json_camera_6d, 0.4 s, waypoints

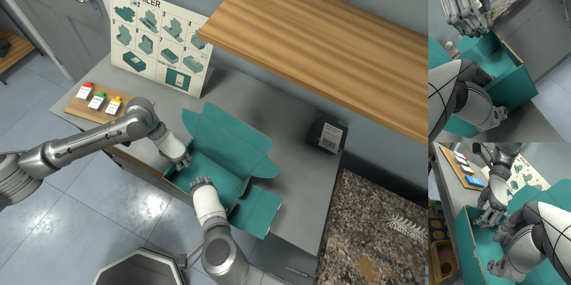R -41 162 607, -9 16 98, -26 -96 13, 31, tips 15 27 134, 25 74 135, 6 74 135, -12 75 131. L -137 74 729, -3 45 89, -83 -51 22, 3, tips 18 -45 132, 26 -64 135, 6 -64 134, -11 -64 131. Base. Camera 738, 12 -39 -91
{"right": {"position": [-0.041, 0.162, 0.607], "rotation": [-0.962, 0.242, -0.126, -0.258, -0.958, 0.129], "gripper": 0.031, "thumb": [0.015, 0.027, 0.134], "index": [0.025, 0.074, 0.135], "middle": [0.006, 0.074, 0.135], "ring": [-0.012, 0.075, 0.131]}, "left": {"position": [-0.137, 0.074, 0.729], "rotation": [-0.557, 0.735, -0.388, -0.830, -0.511, 0.224], "gripper": 0.003, "thumb": [0.018, -0.045, 0.132], "index": [0.026, -0.064, 0.135], "middle": [0.006, -0.064, 0.134], "ring": [-0.011, -0.064, 0.131]}, "base": [0.000, 0.000, 0.000]}

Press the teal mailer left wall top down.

{"right": {"position": [-0.103, 0.141, 0.609], "rotation": [-0.990, -0.129, -0.054, 0.123, -0.987, 0.105], "gripper": 0.031, "thumb": [0.015, 0.026, 0.134], "index": [0.025, 0.075, 0.135], "middle": [0.006, 0.074, 0.135], "ring": [-0.012, 0.075, 0.131]}, "left": {"position": [-0.137, 0.074, 0.729], "rotation": [-0.557, 0.736, -0.386, -0.830, -0.510, 0.226], "gripper": 0.000, "thumb": [0.014, -0.068, 0.121], "index": [0.023, -0.048, 0.128], "middle": [0.006, -0.057, 0.131], "ring": [-0.011, -0.059, 0.129]}, "base": [0.000, 0.000, 0.001]}
